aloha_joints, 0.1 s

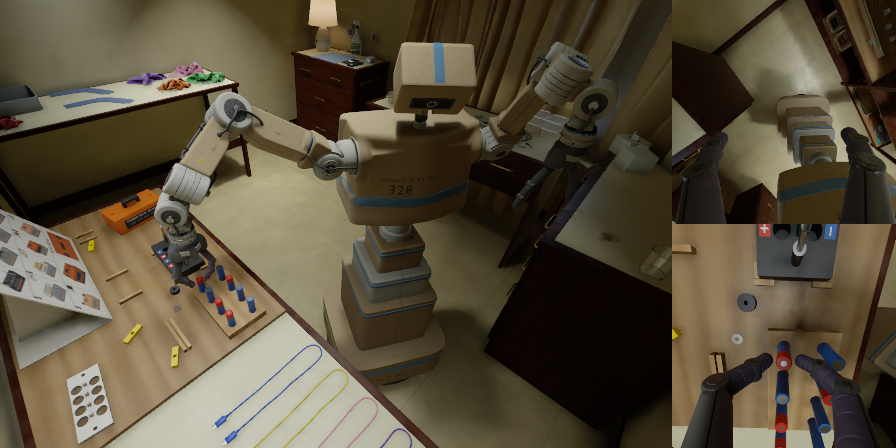R joints 2 126 -38 87 -52 38 -32, 214 -673 876, 0 0 -100, -50 86 0, 25, tips 0 -21 146, 0 20 147. L joints 160 2 -133 77 -83 72 -129, 371 173 1113, 0 0 -100, 0 -100 0, 126, tips 0 75 146, 0 -74 147. Torso joints 380. Base. Camera 867 -479 1556, -74 21 -64, 25 97 2
[2.792, 0.029, -2.320, 1.337, -1.456, 1.251, -2.248, 1.00, 0.000, 0.075, 0.146, 0.000, -0.074, 0.147, 0.040, 2.198, -0.663, 1.524, -0.903, 0.655, -0.555, 0.20, 0.000, -0.021, 0.146, 0.000, 0.020, 0.147, 0.380, 0.000, 0.000, 0.000]

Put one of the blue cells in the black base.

[2.792, 0.029, -2.320, 1.337, -1.456, 1.251, -2.248, 1.00, 0.000, 0.075, 0.146, 0.000, -0.074, 0.147, 0.041, 2.199, -0.663, 1.525, -0.903, 0.654, -0.554, 0.15, 0.000, -0.017, 0.146, 0.000, 0.014, 0.147, 0.380, 0.000, 0.000, 0.000]
